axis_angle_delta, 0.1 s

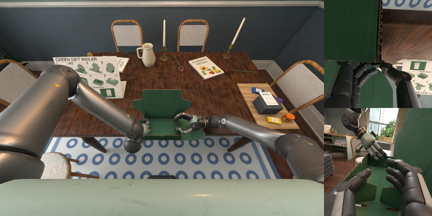R 464 -89 849, -5 100 1, 97 4 22, 35, tips 0 -26 144, 23 28 146, 0 27 146, -23 26 146. L 480 119 831, 78 -2 -63, 4 100 1, 7, tips 0 9 144, 23 -21 145, 0 -16 148, -23 -7 145. Base. Head 0 55. Camera 123 -2 1499, 57 0 -82, 0 -100 0

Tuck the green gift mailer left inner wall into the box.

right position: 0.0 -0.1 -0.7; rotation: 0.00 0.98 -0.19 0.9; gripper: 3.8; thumb: 0.0 -0.3 0.0; index: 0.0 -0.1 0.0; middle: 0.0 0.0 0.0; ring: 0.0 0.1 0.0
left position: -0.1 0.3 -0.5; rotation: 0.77 0.41 -0.48 2.6; gripper: 0.0; thumb: 0.0 -1.3 -0.6; index: 0.0 0.5 -0.1; middle: 0.0 1.4 -0.5; ring: 0.0 0.5 -0.2
base: 0.0 0.0 0.0
head: 0.1 0.0
